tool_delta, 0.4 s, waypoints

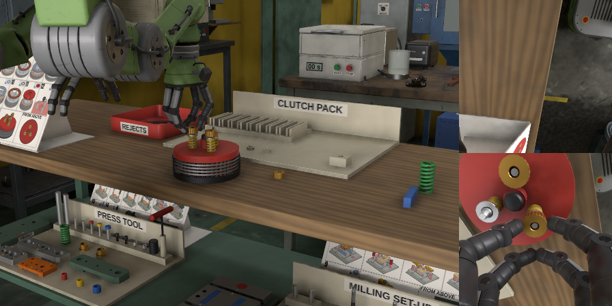R -98 294 1255, 0 100 0, -80 0 -60, 21, tips 17 -19 146, 18 18 147, -18 6 143, -18 -6 143. L -340 265 1328, 0 100 0, -48 0 -88, 126, tips 18 91 135, 18 -91 136, -18 -90 136, -18 91 136. Base. Camera 1302, 0 28 96, 100 2 0

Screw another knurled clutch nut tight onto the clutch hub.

R500500500500500501510t501492500i500507500m500510501r500490501 L501500500500499500499t500500500i500501500m500500500r500500500 B500500500
